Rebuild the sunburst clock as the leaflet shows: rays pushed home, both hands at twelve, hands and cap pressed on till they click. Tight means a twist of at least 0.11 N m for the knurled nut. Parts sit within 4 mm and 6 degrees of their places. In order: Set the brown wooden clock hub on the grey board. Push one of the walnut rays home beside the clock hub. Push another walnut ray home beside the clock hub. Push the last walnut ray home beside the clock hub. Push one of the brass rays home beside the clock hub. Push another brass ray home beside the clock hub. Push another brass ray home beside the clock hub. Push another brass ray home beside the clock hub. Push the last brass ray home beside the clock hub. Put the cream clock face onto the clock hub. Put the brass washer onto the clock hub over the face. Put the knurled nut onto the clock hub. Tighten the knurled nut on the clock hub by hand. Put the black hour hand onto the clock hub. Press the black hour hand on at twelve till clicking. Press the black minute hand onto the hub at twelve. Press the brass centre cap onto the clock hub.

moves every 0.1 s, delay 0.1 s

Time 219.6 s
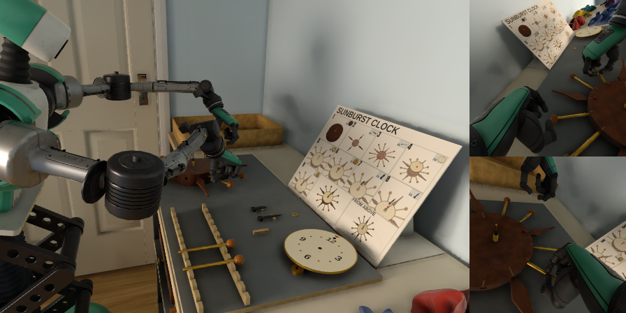C520 R494607484492599507567500575000t517536606i519553608m506545562r490543556l478542551e460563380 L495595535490596476408500539007t517469607i518437608m507456574r490460566l479461560e395549560

hold
Rt500502499i500498499
Rt501500500i500499500
Rt500499500i500501500
Rt500498500i500502500
Rt500497500i500503500
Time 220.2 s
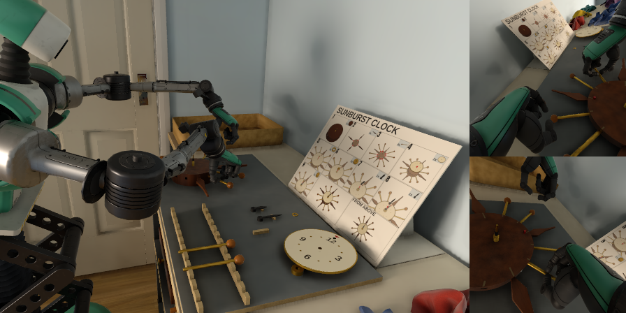C520 R494607484492599507566500575000t517535606i519553608m506545562r490543556l478542551e460563380 L495595535490596476408500539007t517469607i518437608m507456574r490460566l479461560e395549560

Rt500497500i499504500m500500501
Rt500494500i499508499m500499505r500499502l500500503
Rt500497500m500498507r500498506l501498505
Ri499505500m500499509r500498504l500499503
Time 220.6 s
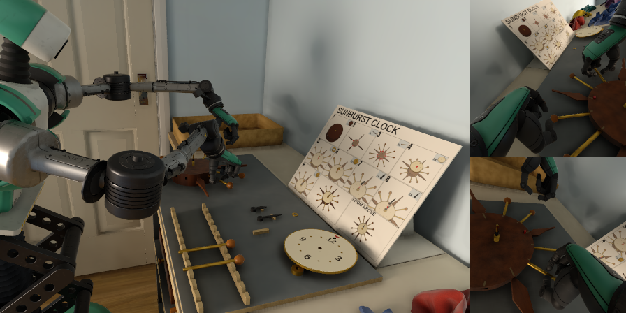C520 R494607484492599507566500575006t517531606i518560608m506544565r490543557l478542553e460563380 L495595535490596476408500539007t517469607i518437608m507456574r490460566l479461560e395549560

Rt501501501r500498506l501498505
R500495500m500501505r500499505
R500486500m500500502
R500474500m500500502l500500502e502486501
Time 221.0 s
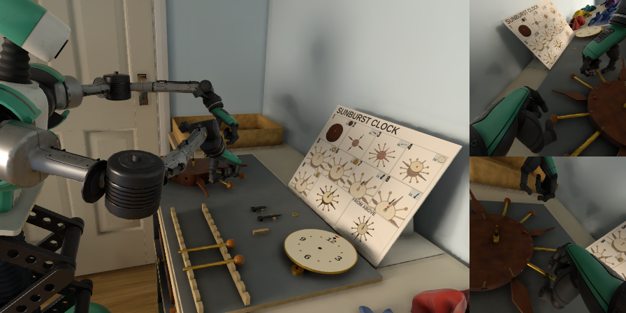C520 R494606484492599507567500575007t518531607i518563608m506544573r490540564l479539558e460562380 L495595535490596476408500539007t517469607i518437608m507456574r490460566l479461560e395549560

R500464500r500500501e503482502
R500459494499498500500r500500501e502481496
R501459482499494500500e500484487
R504467464499489499500e495489471
